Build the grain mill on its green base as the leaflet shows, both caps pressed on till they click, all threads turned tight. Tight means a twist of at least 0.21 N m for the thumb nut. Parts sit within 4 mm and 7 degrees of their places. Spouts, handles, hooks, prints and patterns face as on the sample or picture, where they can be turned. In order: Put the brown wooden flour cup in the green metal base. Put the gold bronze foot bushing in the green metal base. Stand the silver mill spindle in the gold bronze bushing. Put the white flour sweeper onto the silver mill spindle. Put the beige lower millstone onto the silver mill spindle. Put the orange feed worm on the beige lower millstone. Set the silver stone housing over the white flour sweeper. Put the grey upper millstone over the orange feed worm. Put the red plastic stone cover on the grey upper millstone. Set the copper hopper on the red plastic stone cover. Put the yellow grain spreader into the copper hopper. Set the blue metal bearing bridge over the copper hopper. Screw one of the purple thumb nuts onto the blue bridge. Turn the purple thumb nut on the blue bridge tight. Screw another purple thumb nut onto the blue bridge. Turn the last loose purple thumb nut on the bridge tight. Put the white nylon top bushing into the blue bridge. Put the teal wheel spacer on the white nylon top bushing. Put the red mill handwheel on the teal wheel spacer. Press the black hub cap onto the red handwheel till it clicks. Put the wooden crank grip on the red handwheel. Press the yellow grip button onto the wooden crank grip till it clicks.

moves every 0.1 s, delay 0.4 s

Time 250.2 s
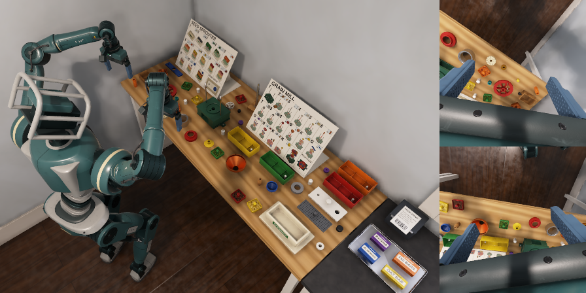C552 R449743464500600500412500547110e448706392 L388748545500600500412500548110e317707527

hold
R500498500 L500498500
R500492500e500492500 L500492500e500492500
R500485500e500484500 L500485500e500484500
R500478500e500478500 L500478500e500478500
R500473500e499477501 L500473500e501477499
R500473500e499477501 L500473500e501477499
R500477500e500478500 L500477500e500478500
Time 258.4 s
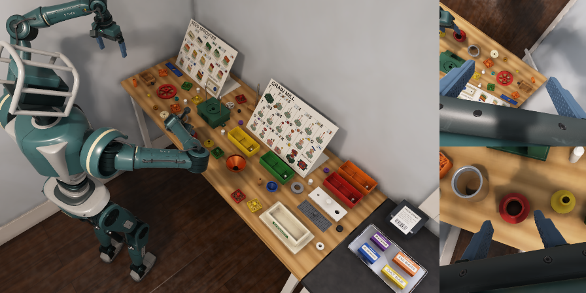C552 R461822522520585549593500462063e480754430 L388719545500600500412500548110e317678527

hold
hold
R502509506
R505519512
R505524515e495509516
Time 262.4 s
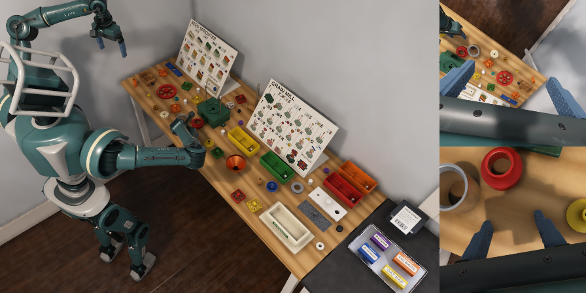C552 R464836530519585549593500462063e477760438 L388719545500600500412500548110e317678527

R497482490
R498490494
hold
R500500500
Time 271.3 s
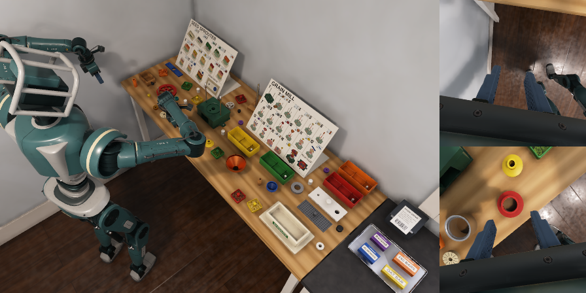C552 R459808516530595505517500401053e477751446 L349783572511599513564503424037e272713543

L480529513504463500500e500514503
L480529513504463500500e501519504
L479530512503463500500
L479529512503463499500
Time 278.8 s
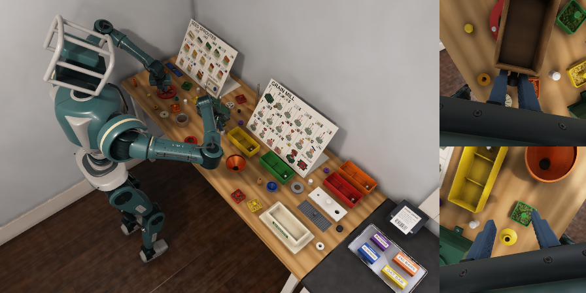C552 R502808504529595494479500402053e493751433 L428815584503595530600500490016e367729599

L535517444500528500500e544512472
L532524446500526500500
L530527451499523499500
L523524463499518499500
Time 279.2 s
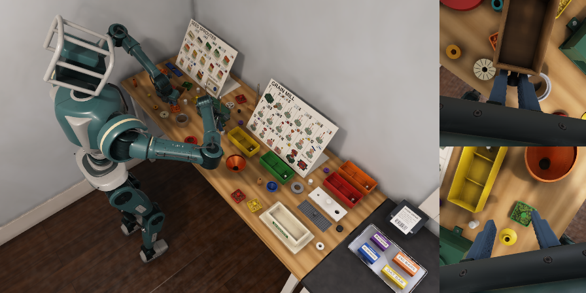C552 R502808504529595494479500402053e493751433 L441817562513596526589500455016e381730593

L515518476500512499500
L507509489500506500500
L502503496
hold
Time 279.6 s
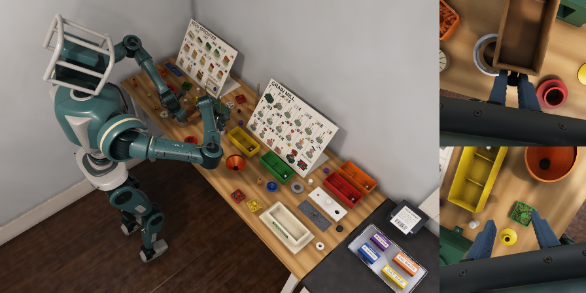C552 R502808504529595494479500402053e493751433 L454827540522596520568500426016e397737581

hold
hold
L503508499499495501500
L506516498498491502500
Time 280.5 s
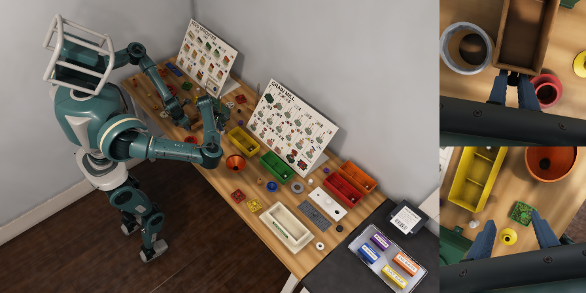C552 R502808504529595494479500402053e493751433 L457833535520596518566500425016e403744574

hold
L501500501
L503500502
L504500502e502497498
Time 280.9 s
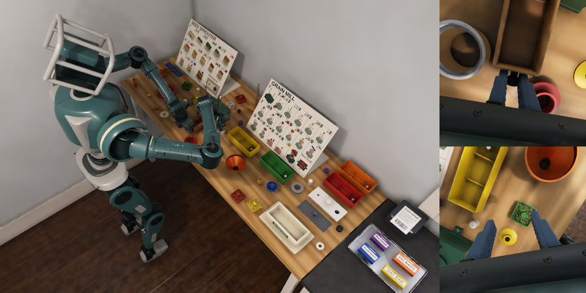C552 R502808504529595494479500402053e493751433 L460836535518597517570500429016e404746573

L504500499
L504500498
L502500498
L501499500500501500500
L500500503500503500500
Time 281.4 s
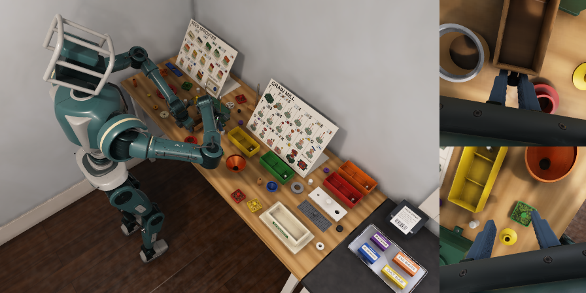C552 R502808504529595494479500402053e493751433 L461836536518597517570500429016e404746572

L500500505500505500500
L500500506500505500500
hold
hold
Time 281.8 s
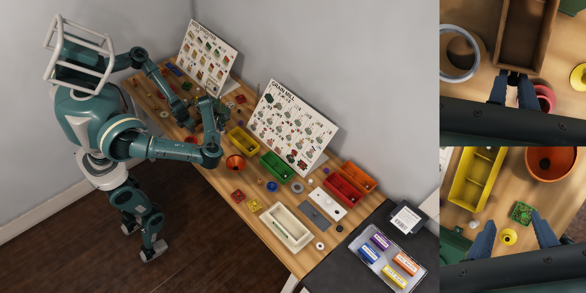C552 R502808504529595494479500402053e493751433 L462836535517597517570500429016e404746572

hold
L505500508500503500500
L510500516500506499500
L516501521501505499500
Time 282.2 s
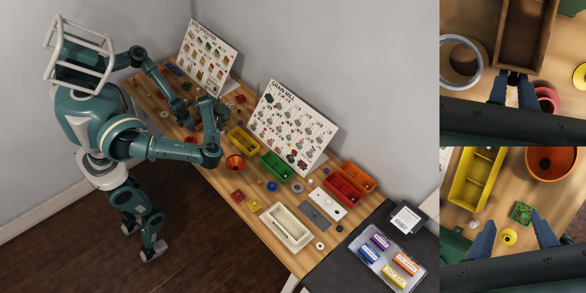C552 R502808504529595494479500402053e493751433 L462836537518597516566500425016e404746573

L520502521502502498500
L523502519
L524501519501500498500
L521500517
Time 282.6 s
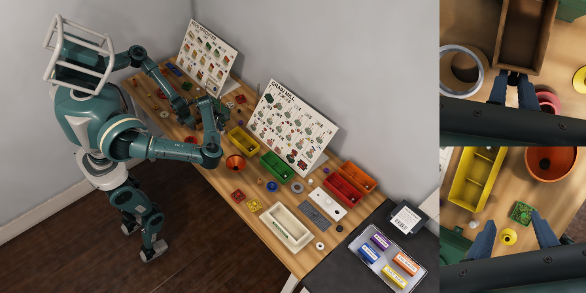C552 R502808504529595494479500402053e493751433 L464837541520597515562499422016e403746574

L517500514
L513500510
L510500508
L506500504
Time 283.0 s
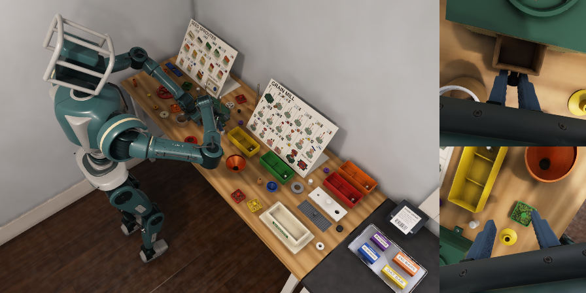C552 R502808504529595494479500402053e493751433 L473837549521596517562500421016e404748572

L502500501501500500511
hold
hold
hold
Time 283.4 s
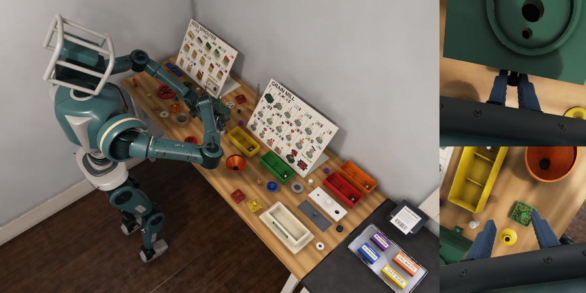C552 R502808504529595494479500402053e493751433 L478838553522596517562500422016e405749570

hold
hold
L500490500
L499479500500500500522
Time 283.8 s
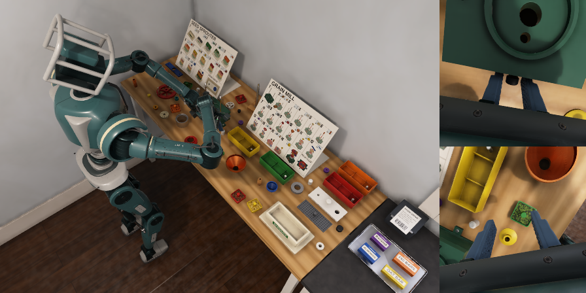C552 R502808504529595494479500402053e493751433 L479838554522596518562500421027e405750569

L493471502500497499500
L482472504501494499500e489474518
L465482510503489498500e485476522
L449493514505484498500
L441499516506481497500
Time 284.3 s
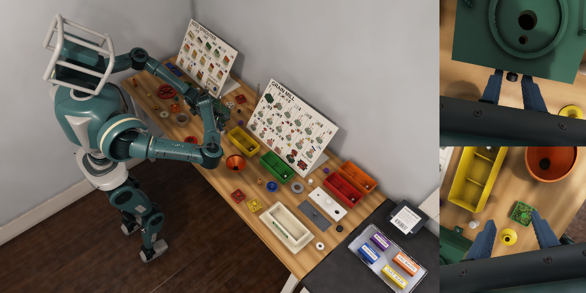C552 R502808504529595494479500402053e493751433 L479832554522596518562500422033e405747571

L440499517506480497500
L439500516506480497500
L439500516506480498500
L439500516506480498500e475499517
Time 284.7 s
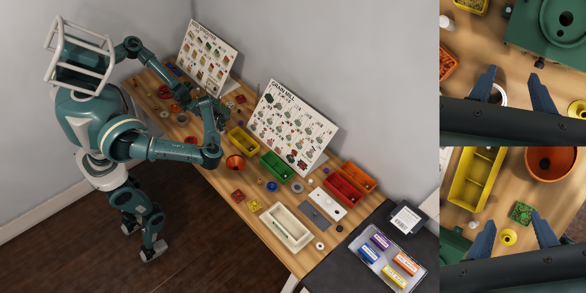C552 R502808504529595494479500402053e493752433 L463825558521594526575502434049e398738580

L439500516506480497500
L441500515506481497500e467513517
L446501514505483498500e463522516
L459500511504487499500e468520512
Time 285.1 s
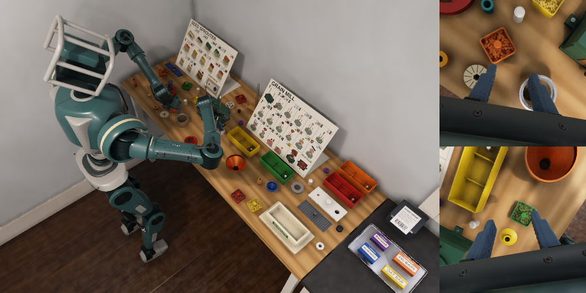C552 R502808504529595494479500402053e493751433 L435825566516590541592502461049e384735591

L472499507503491499500e479511507
L486499503502495499500e490505503
L495500501501498500500
hold
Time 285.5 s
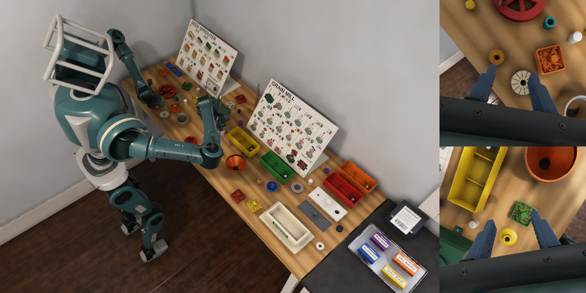C552 R502808504529595494479500402053e493751433 L415825571509587549598500482049e373739596

hold
L501510507
L502520513
L502526516
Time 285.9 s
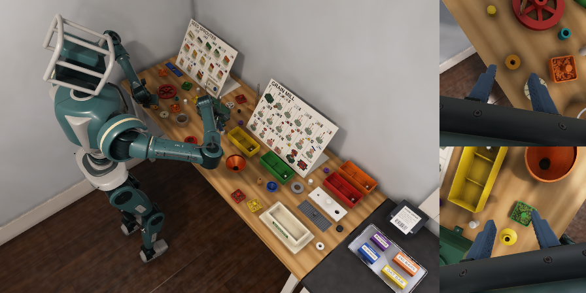C552 R502808504529595494479500402053e493751433 L409824572507585552599499489049e368742598

L502524514
L502520512
L501515509
L500508505
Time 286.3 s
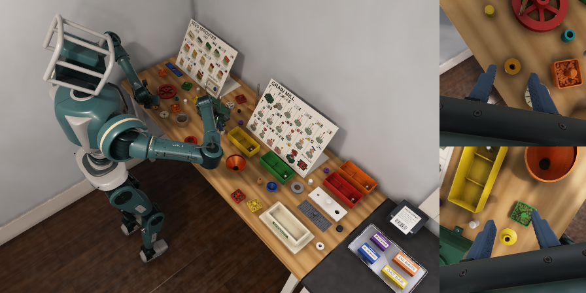C552 R502808504529595494479500402053e493751433 L410831576506585552599500489049e366745598

hold
hold
L501500500500500500460
L501500500500500500460
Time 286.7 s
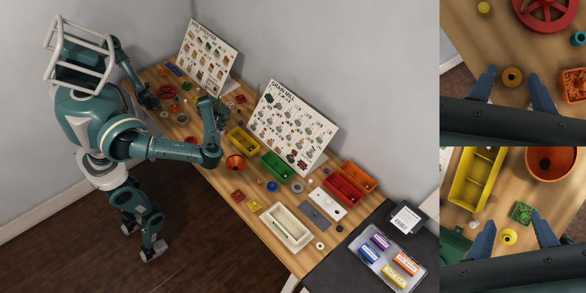C552 R502808504529595494479500402053e493751433 L410838580506585552599500489049e366748598

L500500500500500500460
L500499499500500500460
hold
L500500500
hold
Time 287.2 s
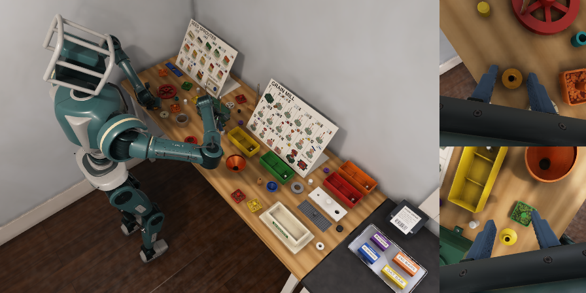C552 R502808504529595494479500402053e493751433 L411838580506585552599500489041e366748598

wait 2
L501489500
L505479499500501500500
L521477495500506500500
L538481492500511500500
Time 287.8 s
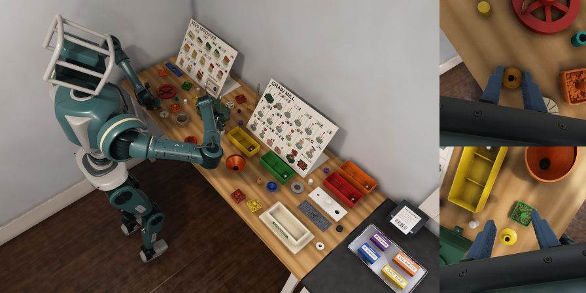C552 R502808504529595494479500402053e493751433 L410838580506585552599500489029e365748598

L553484488500515500500
L560485487500517500500
L562486486500518500500e536491484
L562486486500518500500e534490483
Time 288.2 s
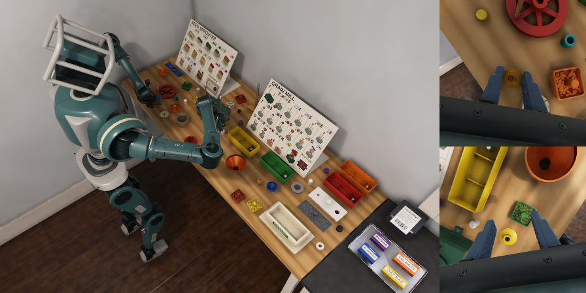C552 R502808504529595494479500402053e493751433 L414831580508585552599500485029e366745598

L562486485500518499500e530492483
L562487485500518499500e528494482
L562489486500518499500e528496480
L562491485500518500500e527499478
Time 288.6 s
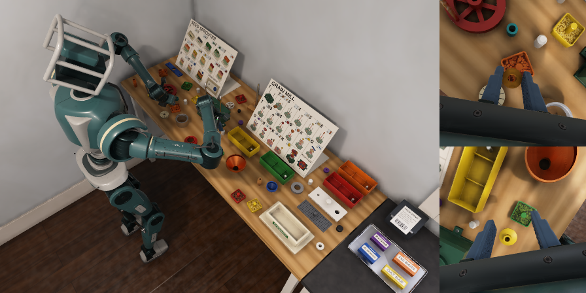C552 R502808504529595494479500402053e493751433 L440824574521585548592500460029e383740591

L560493485500517500500e526501476
L556495486500516500500
L543498490500513499500
L529499493500509499500
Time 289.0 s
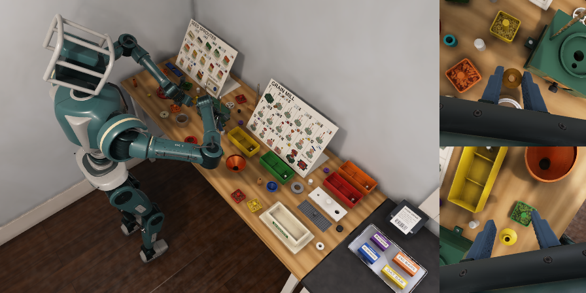C552 R502808504529595494479500402053e493751433 L466820567532585541578500438029e395739583

L514500497
hold
L500501501500500500500
hold
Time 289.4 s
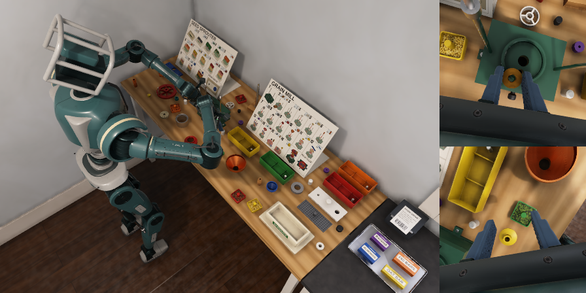C552 R502808504529595494479500402053e493751433 L485818562539585534565500424029e403740575

hold
L499500500
hold
L503500503
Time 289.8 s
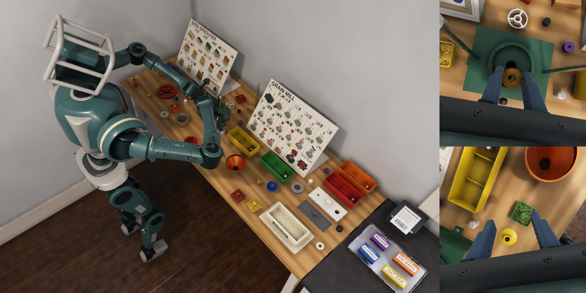C552 R502808504529595494479500402053e493751433 L489818561541585533562500422029e404741573

L509501508
L512503509
L510504508
L506505505
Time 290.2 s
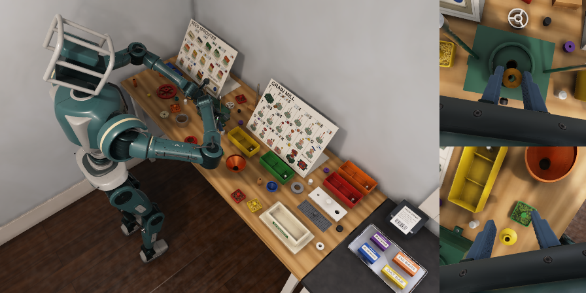C552 R502808504529595494479500402053e493751433 L489818562541585533562500422029e404742573

L502507502
L501506500
L500503500
hold
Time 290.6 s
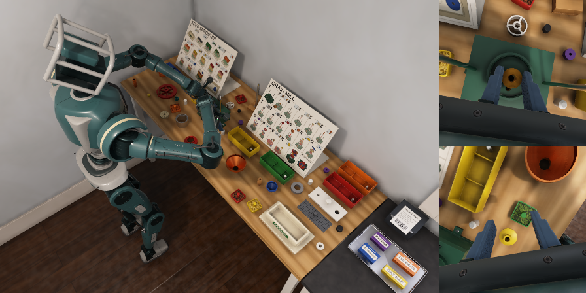C552 R502808504529595494479500402053e493751433 L493820565541585533562500422029e405744571

hold
hold
L500501500
L500502500
L500504499
